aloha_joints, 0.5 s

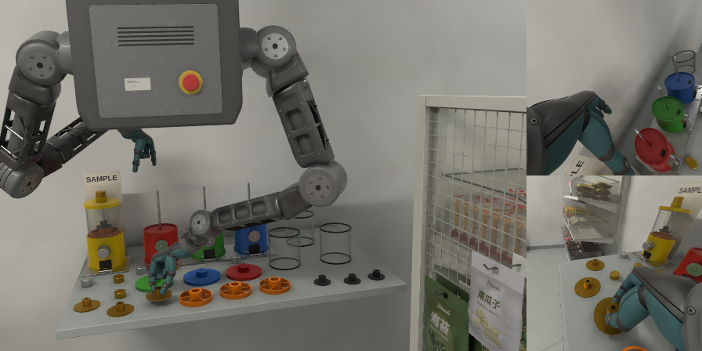R joints -11 24 -57 99 27 -34 3, 163 63 41, -31 27 -91, 65 76 0, 7, tips 15 31 124, 15 62 125, 6 44 67, -10 40 59. L joints 19 29 -31 122 26 -83 19, 482 112 332, 0 0 -100, -91 42 0, 72, tips 15 12 123, 15 -105 124, 6 -44 74, -10 -40 67. Torso joints 575. Base. Camera -1067 -79 572, 97 -12 -19, -13 -99 -3
[0.329, 0.500, -0.546, 2.132, 0.452, -1.457, 0.339, 0.75, 0.015, 0.012, 0.123, 0.015, -0.105, 0.124, 0.006, -0.044, 0.074, -0.010, -0.040, 0.067, -0.191, 0.422, -0.998, 1.731, 0.477, -0.588, 0.044, 0.07, 0.015, 0.031, 0.124, 0.015, 0.062, 0.125, 0.006, 0.044, 0.067, -0.010, 0.040, 0.059, 0.575, 0.000, 0.000, 0.000]

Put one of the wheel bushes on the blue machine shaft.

[0.329, 0.500, -0.546, 2.132, 0.452, -1.457, 0.339, 0.75, 0.015, 0.012, 0.123, 0.015, -0.106, 0.124, 0.006, -0.044, 0.075, -0.010, -0.040, 0.066, -0.311, 0.520, -0.736, 2.026, 0.392, -0.713, 0.288, 0.00, 0.017, 0.050, 0.117, 0.018, 0.044, 0.118, 0.006, 0.044, 0.063, -0.010, 0.042, 0.056, 0.575, 0.000, 0.000, 0.000]
